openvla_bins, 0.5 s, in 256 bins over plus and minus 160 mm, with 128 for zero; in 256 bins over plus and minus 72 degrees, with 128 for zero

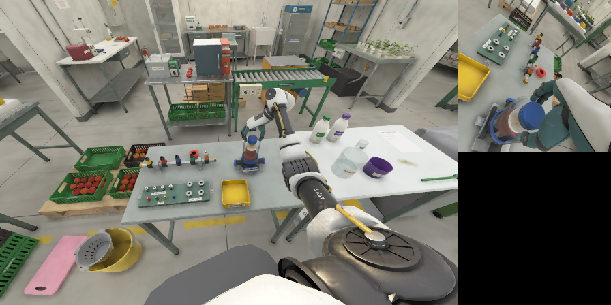R 119 -68 761, 1 69 72, -100 -5 5, 56, tips 14 12 124, 24 82 126, 6 83 126, -10 41 58, -22 40 53. Base. Head -22 46. Camera 685, 0 -69 -72

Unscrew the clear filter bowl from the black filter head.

127 128 127 128 198 200 140 128 129 128 128 127 128 128 127 128 128 128 132 128 128 130 128 128 128 128 128
